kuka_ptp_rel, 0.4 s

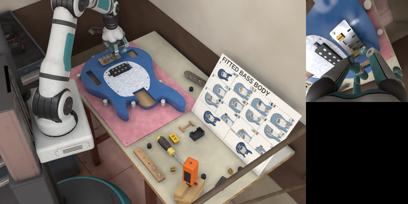R joints -54 37 94 0 48 39, 394 469 87, 0 0 -100, 96 27 0, 106, tips 0 29 101, 15 -3 148, 69 95 129, -22 30 147, -15 -1 147. Torso joints 665. Base. Camera 107 -1004 1354, 21 64 -74, 94 -33 -2

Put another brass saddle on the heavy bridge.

PTP_REL {A1 -5.06, A2 -5.66, A3 11.15, A4 -21.49, A5 -14.37, A6 22.52}
GRIP(105.8)
